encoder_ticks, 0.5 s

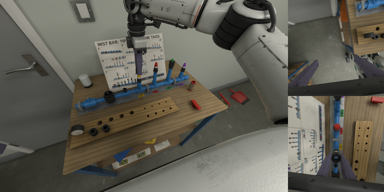R joints 106 20 -97 65 -76 95 -41, 563 -134 175, 0 0 -100, -100 8 0, 30. L joints 119 85 -95 122 106 -109 39, 320 385 189, 0 0 -100, 0 -100 0, 128. Torso joints 360. Base. Head -18 49. Camera 144 -24 466, 63 -21 -75, -31 -95 0
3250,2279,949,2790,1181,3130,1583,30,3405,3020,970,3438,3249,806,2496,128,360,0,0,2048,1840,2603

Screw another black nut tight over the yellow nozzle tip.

3237,2283,944,2801,1174,3115,1588,0,3405,3020,970,3438,3249,806,2496,128,360,0,0,2048,1841,2603
